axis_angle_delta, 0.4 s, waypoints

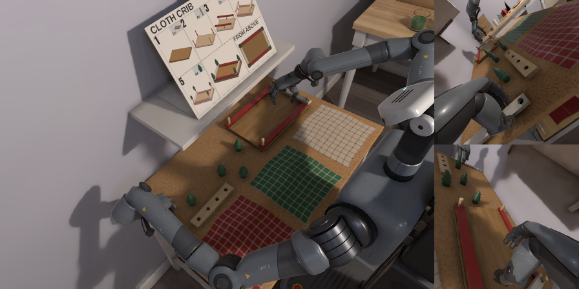R 573 -282 93, 0 1 -100, 79 62 1, 56, tips 17 10 123, 27 83 125, 6 83 125, -13 40 66. L 584 391 17, 5 2 -100, -6 100 2, 19, tips 17 -29 123, 25 -65 125, 6 -64 124, -13 -40 59. Base. Camera 15 584 1058, 49 -41 -77, -72 -69 -9

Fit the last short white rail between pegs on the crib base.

right position: 0.0 0.0 0.0; gripper: 5.6; thumb: 0.0 0.0 0.0; index: 0.0 0.0 0.0; middle: 0.0 0.0 0.0; ring: 0.0 0.0 -0.1
left position: 0.0 0.0 0.4; rotation: 0.90 -0.36 -0.22 0.1; gripper: 0.4; thumb: 0.1 -1.5 -0.4; index: -0.1 0.7 -0.2; middle: 0.0 0.9 -0.3; ring: 0.0 -0.1 -0.2
base: 0.0 0.0 0.0
